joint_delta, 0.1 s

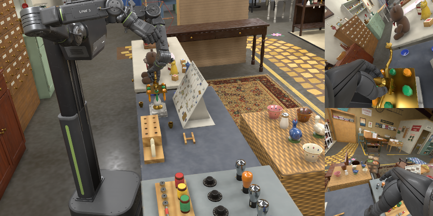R joints 4 113 9 111 101 -49 64, 502 -359 623, 21 44 -87, 90 -44 0, 53, tips 12 -5 104, 12 84 105, 5 37 62, -8 34 55, -18 33 50. L joints 90 28 -134 98 105 -78 -152, 368 209 220, 0 -1 -100, 83 -55 0, 19, tips 14 -23 104, 20 -55 106, 6 -54 105, -9 -36 47, -18 -35 43. Torso joints 920. Base. Camera 762 -1557 961, -18 87 -46, 98 17 -7

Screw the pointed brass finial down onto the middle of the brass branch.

R501499499500500499500501t500500500i499499500m500500499l500500499 L505488492519466494479485t495483494i498511497m500506498r500501500l500500500 B500500500
